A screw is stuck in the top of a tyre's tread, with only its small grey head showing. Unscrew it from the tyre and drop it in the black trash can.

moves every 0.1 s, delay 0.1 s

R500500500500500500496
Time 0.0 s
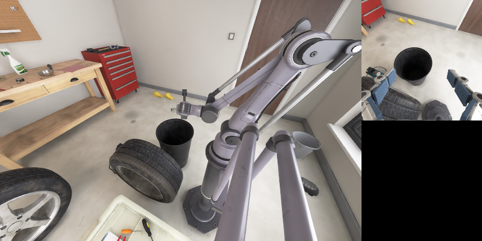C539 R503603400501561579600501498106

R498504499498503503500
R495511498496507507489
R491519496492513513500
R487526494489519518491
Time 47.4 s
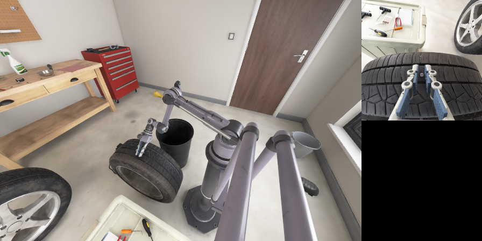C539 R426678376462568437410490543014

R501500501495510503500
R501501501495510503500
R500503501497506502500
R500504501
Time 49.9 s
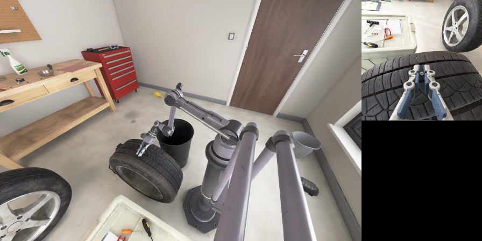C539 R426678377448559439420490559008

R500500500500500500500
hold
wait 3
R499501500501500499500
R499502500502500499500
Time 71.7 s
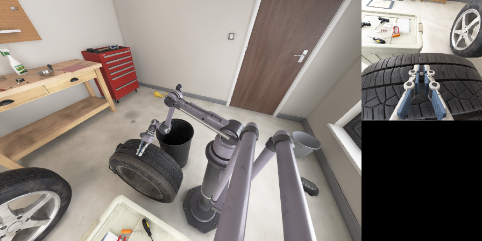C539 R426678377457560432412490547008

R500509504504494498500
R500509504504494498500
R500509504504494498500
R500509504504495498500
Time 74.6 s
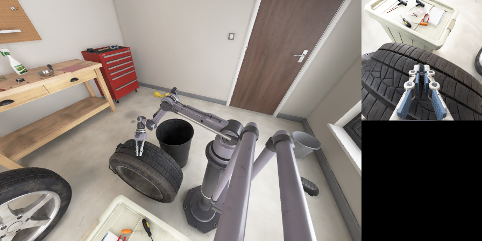C539 R425678376496573432401491496007

R499510498502503500500
R499510497501506500500
R499510497501508500500
R499510496501510500500
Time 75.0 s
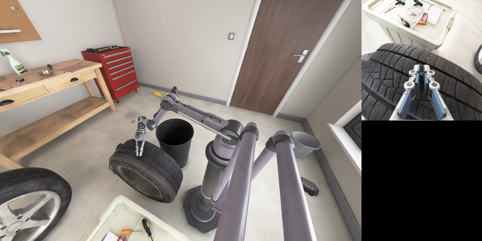C539 R425678376493573432400490500007

R498510496501510500500
hold
R498510497500502500500
hold
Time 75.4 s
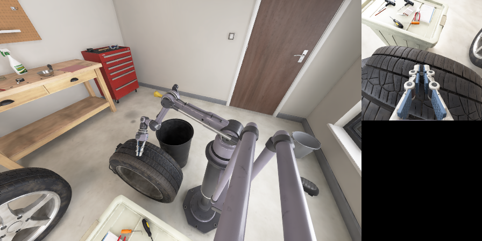C539 R425678376485573433401490511007

hold
R498510496502498500500
R498510496502496500500
R498510497502494499500
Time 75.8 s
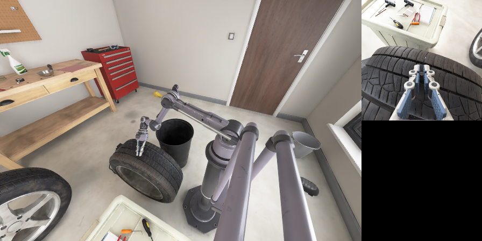C539 R425678376485573433401490512007

R498510497502493499500
R499510497502493500500
R499510497502494500500
R499510497503494500500
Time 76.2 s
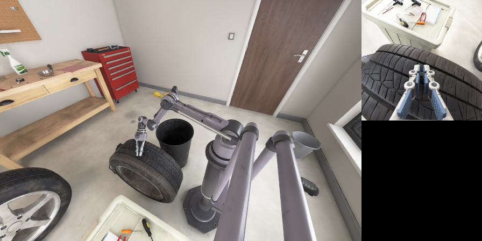C539 R425678376492573433400491502007

R499510500505494500500
R499509501505494500500
R499509501504495500500
R499509501504497500500
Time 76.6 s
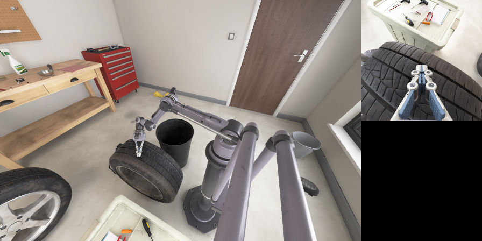C539 R425678375500575434401491491000

hold
hold
R500505502
R500502502502502500508
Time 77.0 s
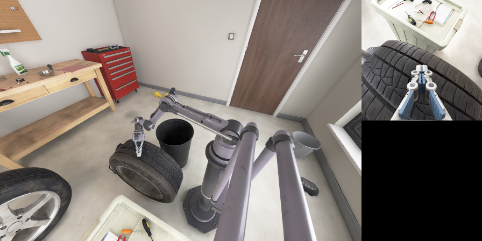C539 R425678375502576435401491487000

R500498503499507500500
R500495505496513500500
R500496503494516501500
R501499502493516501500
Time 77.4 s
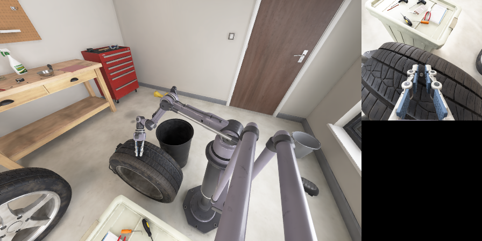C539 R425677376495575433400491498014

R501501501493515502500
R501501501494514502500
R500501501496509501500
hold
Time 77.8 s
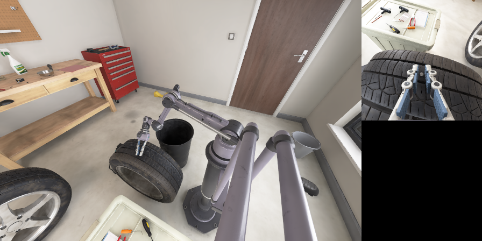C539 R426677376477567430403490522014

R500500500
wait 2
R500501500
R500502500
R500503500
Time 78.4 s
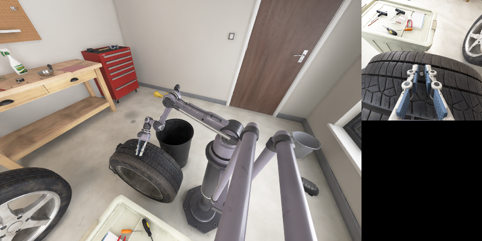C539 R426677377475566429404490525014

R500503500
R499503500
R499505500
R499507499
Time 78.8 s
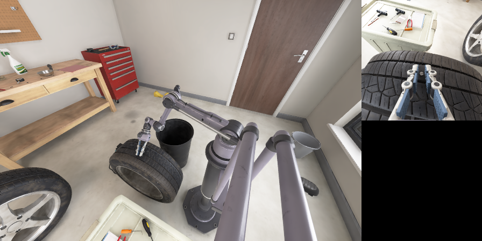C539 R426678377475566429404490524014

R499509499
hold
R499510499
hold
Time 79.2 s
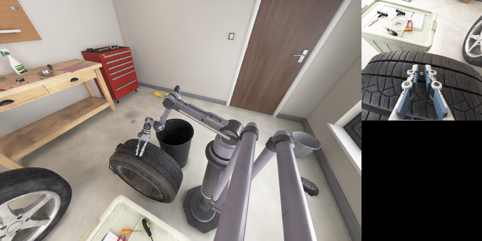C539 R426678377475565428404490524014

hold
R498510499502500499493
R498510499502500499493
R499510498503500499493
R499510498503501499490
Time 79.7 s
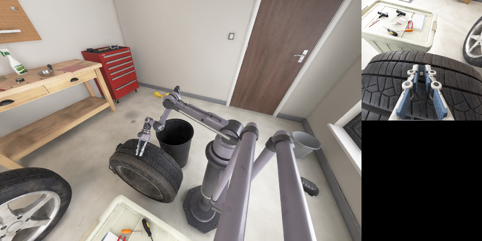C539 R426678377476565428403490524013

hold
hold
R499510499502500499500
hold
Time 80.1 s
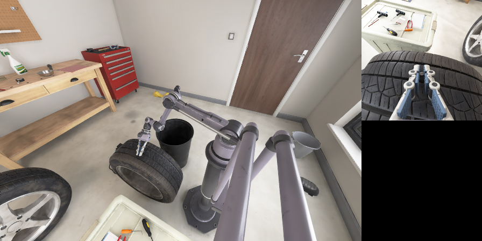C539 R426678377475565428403490524008

hold
R498510499503498499500
R498510499504495499500
R498510499505494499500
R498510499505494499500
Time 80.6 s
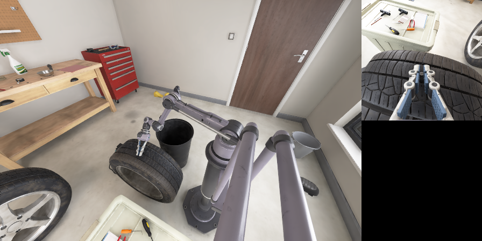C539 R426678377479566428402490519007

R498510499505494499500
R498510499505494499500
hold
hold
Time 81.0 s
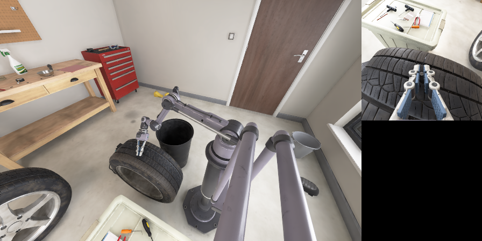C539 R426678376485569429401491512007

R498510499504497500500
R498510499505495499500
R498510499505494499500
R498510499505494500500
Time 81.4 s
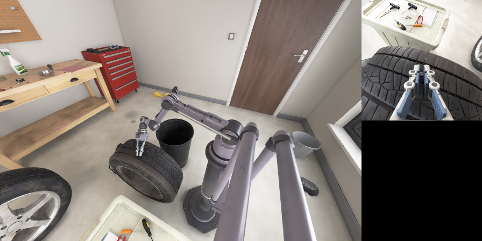C539 R425678376489570430401491507007

R499510499505494500500
R498510499505494500500
hold
hold
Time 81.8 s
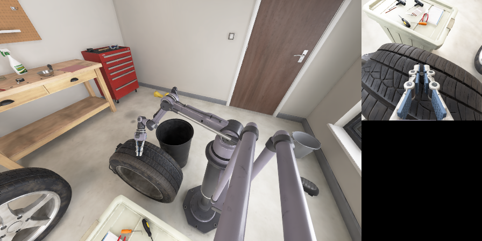C539 R425678376495573432400491498007

R499510499504497500500
R499510499505495500500
R498510499505494500500
R499510499504494500500
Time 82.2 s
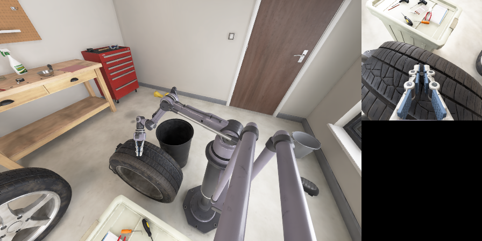C539 R425678376498575434401491492007

R499510499504494500500
R499510499505494500500
hold
R499510499
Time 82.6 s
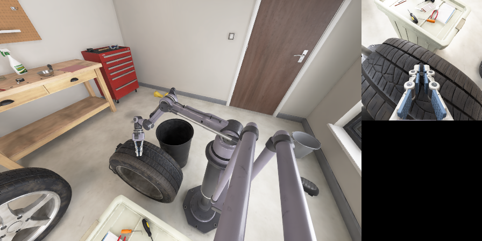C539 R425678376504578437402492483007

hold
hold
R499506499502500500510
R500502499501500500507
R500499499499505500500
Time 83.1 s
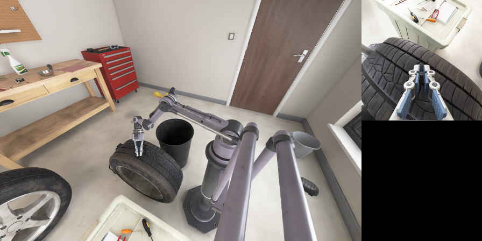C539 R425678376504578438402492483008

R500497499497510500497
R500497500495511501500
R501499501495511501500
R501500502495512501500
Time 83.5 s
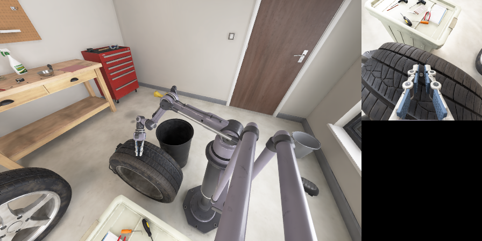C539 R425677376495575434400491497012

R500501501495511501500
R500502500497507500500
R500502500499502500503
R500503500
